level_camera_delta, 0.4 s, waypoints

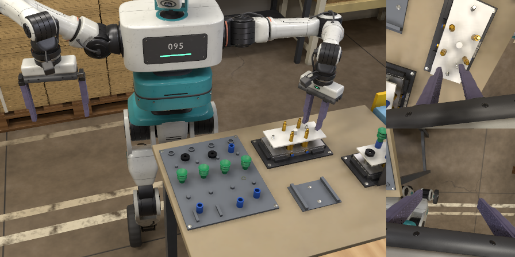R -353 736 950, 0 100 0, -99 0 -17, 128. L 403 902 1127, 0 100 0, -72 0 70, 38. Base. Camera 991, 1 64 77, 100 -1 0

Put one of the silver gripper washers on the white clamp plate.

R501500499 L502508498500499500500 B500500500
